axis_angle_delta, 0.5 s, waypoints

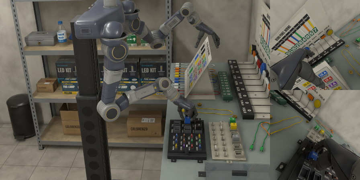R 405 -63 57, 5 0 -100, 100 1 5, 25, tips 16 26 124, 24 66 125, 6 67 125, -10 43 56, -22 42 51. L 510 302 322, 0 0 -100, -100 0 0, 96, tips 15 12 123, 21 -106 124, 4 -106 125, -13 -107 122, -28 -104 102. Base. Camera 406 -1758 1035, -14 89 -43, 99 13 -5

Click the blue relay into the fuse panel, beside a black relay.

right position: -0.3 -0.1 -1.8; rotation: 0.08 -0.06 -1.00 1.1; gripper: 1.0; thumb: 0.4 3.3 -1.3; index: -0.3 -1.8 -0.6; middle: -0.1 -1.4 -0.6; ring: -0.1 0.0 0.1; little: 0.1 -0.1 0.1
left position: 0.0 0.0 0.0; rotation: 0.72 -0.69 -0.04 0.1
base: 0.0 0.0 0.0
